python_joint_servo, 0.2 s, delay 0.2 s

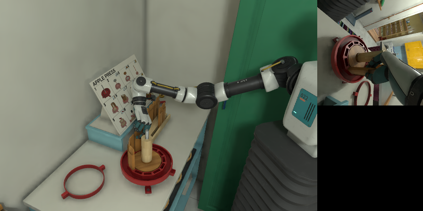R joints 52 27 50 65 -105 -129, 587 -361 1005, 46 21 -86, -40 92 1, 6, tips 15 36 124, 23 58 125, 6 57 125, -9 40 62, -19 37 57. Torso joints 453. Base. Camera 756 479 1727, -25 -80 -55, -96 28 3
arm.servo_j([0.906, 0.473, 0.869, 1.128, -1.833, -2.253])
arm.gripper.move(0.006)
arm.move_thumb(0.015, 0.036, 0.124)
arm.move_index(0.023, 0.058, 0.125)
arm.move_middle(0.006, 0.057, 0.125)
arm.move_ring(-0.009, 0.040, 0.062)
arm.move_little(-0.019, 0.037, 0.057)
torso.move(0.453)
base.move(0.000, 0.000, 0.000)

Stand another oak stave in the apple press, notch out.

arm.servo_j([0.914, 0.468, 0.829, 1.114, -1.818, -2.283])
arm.gripper.move(0.000)
arm.move_thumb(0.018, 0.059, 0.115)
arm.move_index(0.022, 0.049, 0.122)
arm.move_middle(0.006, 0.046, 0.120)
arm.move_ring(-0.010, 0.040, 0.063)
arm.move_little(-0.019, 0.036, 0.058)
